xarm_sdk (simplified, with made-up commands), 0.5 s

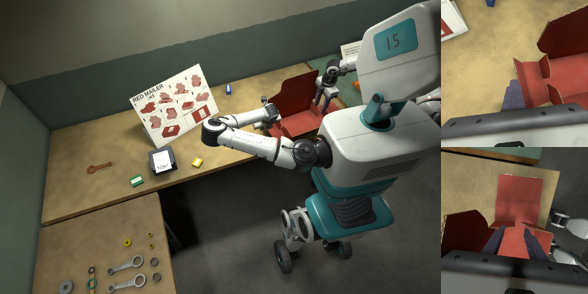R 500 -101 880, 1 0 -100, -99 -12 -1, 53. L 442 240 882, 44 -5 -89, 8 -99 9, 0. Base. Camera -380 553 1895, 60 -6 -80, -20 -98 -7
right.set_servo_cartesian([499.7, -100.8, 879.7, -179.3, 0.1, -83.4])
right.set_gripper_position(355)
left.set_servo_cartesian([442.5, 240.4, 882.2, 174.2, -25.9, 7.1])
left.set_gripper_position(0)
base.move(0.0, 0.0, 0.0)

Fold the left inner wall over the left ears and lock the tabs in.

right.set_servo_cartesian([495.3, -103.1, 873.6, -185.8, -0.1, -82.9])
right.set_gripper_position(488)
left.set_servo_cartesian([442.6, 240.4, 882.0, 174.2, -25.8, 7.1])
base.move(0.1, 0.0, 0.0)
